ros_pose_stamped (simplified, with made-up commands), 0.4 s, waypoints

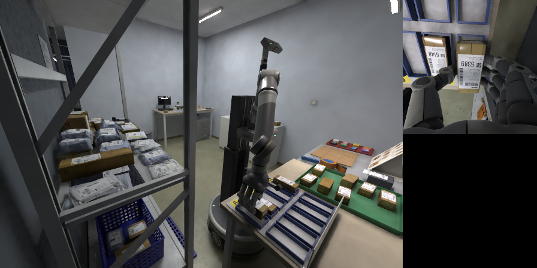R 401 -478 926, 0 1 -100, 2 -100 -1, 50, tips 0 -38 175, 30 35 178, 0 36 178, -30 36 178. Base. Camera 698 -1014 1434, -76 57 -31, 59 81 3
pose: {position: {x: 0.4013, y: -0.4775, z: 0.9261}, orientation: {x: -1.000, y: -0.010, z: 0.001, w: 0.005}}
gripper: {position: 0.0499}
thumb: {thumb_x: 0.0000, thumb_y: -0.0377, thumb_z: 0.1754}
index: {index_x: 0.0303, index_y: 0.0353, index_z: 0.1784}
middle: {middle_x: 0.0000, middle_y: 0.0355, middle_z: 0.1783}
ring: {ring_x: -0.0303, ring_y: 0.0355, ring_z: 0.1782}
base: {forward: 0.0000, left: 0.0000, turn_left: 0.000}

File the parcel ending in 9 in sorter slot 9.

pose: {position: {x: 0.4022, y: -0.4766, z: 0.9173}, orientation: {x: -1.000, y: -0.009, z: -0.001, w: 0.001}}
gripper: {position: 0.0355}
thumb: {thumb_x: 0.0000, thumb_y: -0.0232, thumb_z: 0.1720}
index: {index_x: 0.0303, index_y: 0.0268, index_z: 0.1769}
middle: {middle_x: 0.0000, middle_y: 0.0283, middle_z: 0.1762}
ring: {ring_x: -0.0303, ring_y: 0.0270, ring_z: 0.1767}
base: {forward: 0.0002, left: 0.0000, turn_left: 0.000}
